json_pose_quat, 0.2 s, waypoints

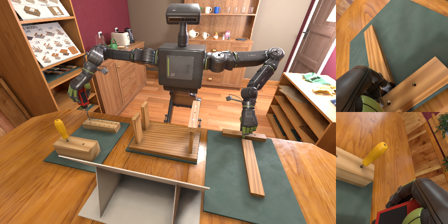R 441 -447 984, -2 -16 -99, 91 -41 5, 35, tips 3 20 123, 22 68 125, 5 72 125, -12 76 122, -29 84 110. L 301 398 802, 0 7 -100, -100 -2 0, 33, tips 15 -14 124, 16 -80 126, 6 -43 74, -10 -40 66, -21 -39 59. Base. Camera 1055 164 1397, -81 -20 -56, -24 97 0
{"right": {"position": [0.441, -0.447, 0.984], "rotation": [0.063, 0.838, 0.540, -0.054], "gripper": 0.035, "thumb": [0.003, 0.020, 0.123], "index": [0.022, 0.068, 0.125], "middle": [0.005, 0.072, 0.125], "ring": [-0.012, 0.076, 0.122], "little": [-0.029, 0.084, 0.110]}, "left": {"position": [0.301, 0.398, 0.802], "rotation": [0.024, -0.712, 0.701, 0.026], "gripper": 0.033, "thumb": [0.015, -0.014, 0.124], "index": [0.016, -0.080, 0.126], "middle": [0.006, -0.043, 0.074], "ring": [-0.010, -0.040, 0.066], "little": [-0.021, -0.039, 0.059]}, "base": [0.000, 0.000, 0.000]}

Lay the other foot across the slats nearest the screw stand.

{"right": {"position": [0.441, -0.447, 0.985], "rotation": [0.064, 0.837, 0.540, -0.054], "gripper": 0.021, "thumb": [0.007, 0.051, 0.114], "index": [0.020, 0.054, 0.120], "middle": [0.005, 0.063, 0.122], "ring": [-0.012, 0.072, 0.120], "little": [-0.028, 0.084, 0.110]}, "left": {"rotation": [0.023, -0.712, 0.701, 0.026], "gripper": 0.025, "thumb": [0.015, -0.019, 0.124], "index": [0.016, -0.075, 0.126], "middle": [0.006, -0.044, 0.074]}}
